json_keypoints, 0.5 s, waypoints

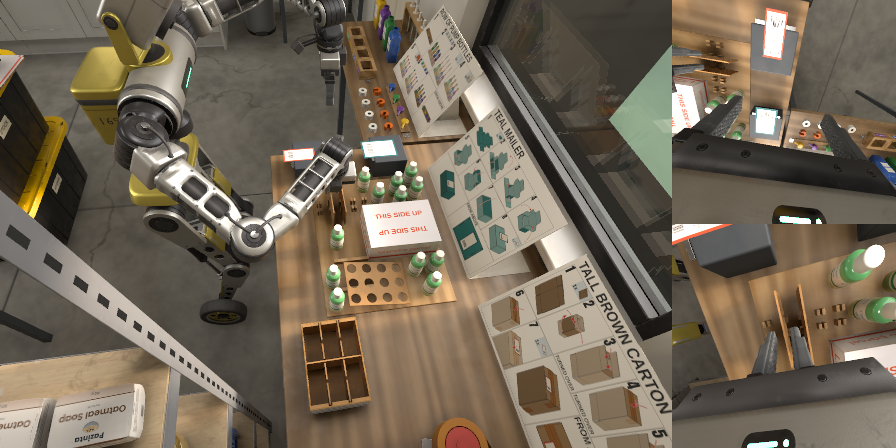R 456 -126 113, -1 26 -97, 100 7 0, 20. L 455 97 294, 0 0 -100, 0 100 0, 110. Base. Camera 388 -794 948, 7 54 -84, 100 -7 4
{"right": {"points": [457.2, -157.2, 229.0, 435.8, -127.5, 113.0, 475.5, -124.9, 113.2]}, "left": {"points": [455.3, 96.6, 413.7, 455.3, 161.6, 293.7, 455.4, 31.6, 293.8]}, "base": [0.0, 0.0, 0.000]}

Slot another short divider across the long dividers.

{"right": {"points": [456.0, -156.3, 186.4, 433.9, -126.9, 70.5, 473.6, -124.6, 70.3]}}
